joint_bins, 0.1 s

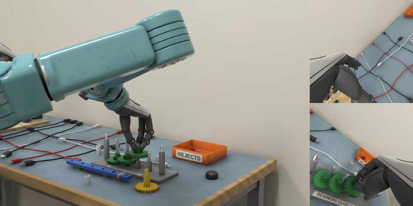R joints 124 37 -118 122 56 -76 106, 531 -162 77, 7 -1 -100, 97 -24 7, 4, tips 15 37 124, 24 56 125, 6 56 125. L joints 80 63 -34 129 73 -105 52, 459 292 206, 0 0 -100, -100 0 0, 96, tips 15 12 123, 21 -106 124, 4 -106 125. Torso joints 223. Base. Camera -269 -860 375, 77 61 -17, 62 -78 -1

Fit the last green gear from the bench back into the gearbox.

127 129 127 129 126 131 125 0 128 128 128 128 128 128 128 128 128 128 128 128 128 128 128 128 255 128 128 128 128 128 128 128 128 128 128 128 128 128
